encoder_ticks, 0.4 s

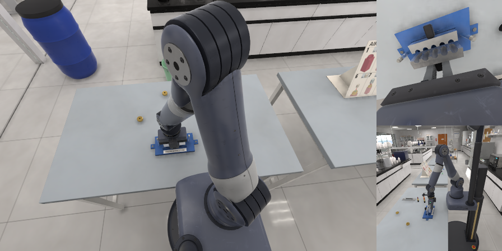R joints -33 34 118 0 28 34, 320 170 64, 0 -1 -100, 0 -100 1, 16. Torso joints 575. Base. Head -7 58. Camera 9 146 735, 52 -6 -85, -12 -99 0
1670,2436,3389,2043,2369,2432,16,575,0,0,2048,1969,2712

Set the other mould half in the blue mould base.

1683,2477,3367,2064,2364,2401,0,575,0,0,2048,1969,2711
